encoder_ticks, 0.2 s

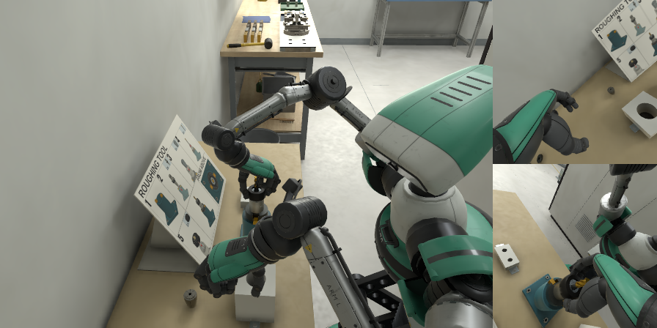R joints 146 12 -128 76 -29 115 22, 453 -98 1050, 2 0 -100, -91 -42 -1, 43, tips 13 15 124, 23 74 125, 6 73 125, -10 42 56, -22 42 51. L joints 110 69 -58 117 86 -96 39, 471 258 1116, 0 0 -100, -99 11 0, 61, tips 15 -9 124, 24 -84 125, 7 -85 125, -10 -40 66, -21 -39 59. Torso joints 178. Base. Camera 403 663 1652, 8 -83 -56, -100 -9 -2
3707,2184,592,2914,1713,3355,2297,43,13,15,124,23,74,125,6,73,125,-10,42,56,-22,42,51,3302,2837,1387,3374,3026,952,2493,61,15,-9,124,24,-84,125,7,-85,125,-10,-40,66,-21,-39,59,178,0,0,2048

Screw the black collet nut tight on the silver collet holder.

3702,2246,570,2912,1833,3281,2556,28,18,35,121,22,66,124,6,67,123,-10,44,56,-22,42,51,3305,2836,1388,3375,3027,949,2495,61,16,-9,124,24,-84,125,7,-85,125,-10,-40,66,-21,-39,59,177,0,0,2048
